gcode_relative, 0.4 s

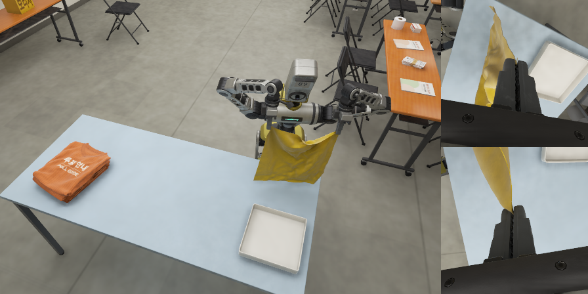R 342 -151 447, 17 0 -98, 98 0 17, 1. L 342 180 447, 17 0 -98, 98 0 17, 2. Base. Camera 1441 -289 1430, -69 -6 -72, -10 100 1

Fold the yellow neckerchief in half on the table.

T1 G91 G1 X0.0 Y0.0 Z0.0 A0.0 B0.0 C0.0 S3.0
T2 G91 G1 X0.0 Y0.0 Z0.0 A0.0 B0.0 C0.0 S1.2
